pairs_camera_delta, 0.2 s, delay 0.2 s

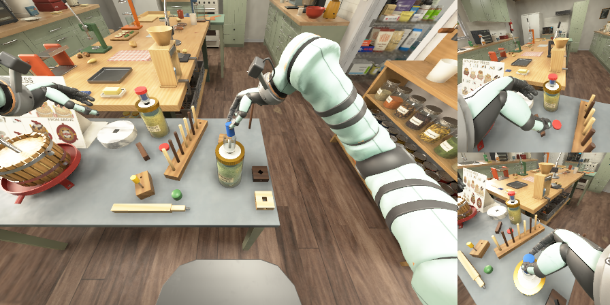R 5 -77 396, -53 75 39, -25 -58 78, 9, tips 13 25 104, 13 54 105, 6 38 53. L -351 -118 387, 49 17 85, 64 60 -49, 51, tips 13 -7 104, 20 -71 106, 5 -71 106. Base. Head 0 42. Camera 541, 0 -63 -77

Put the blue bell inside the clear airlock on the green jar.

R: position x=+0 y=-1 z=+1 rotation rx=-6.3 ry=+2.2 rz=-1.8 grip=-9 thumb thumb_x=+1 thumb_y=+9 thumb_z=-2 index index_x=+1 index_y=-10 index_z=-3 middle middle_x=+0 middle_y=+0 middle_z=+0 | L: position x=+0 y=+0 z=+0 grip=+1 thumb thumb_x=+0 thumb_y=+0 thumb_z=+0 index index_x=+0 index_y=+0 index_z=+0 middle middle_x=+0 middle_y=-1 middle_z=+0 | base forward=+0 left=+0 turn_left=+0.0 | head pan=-0.1 tilt=+0.0
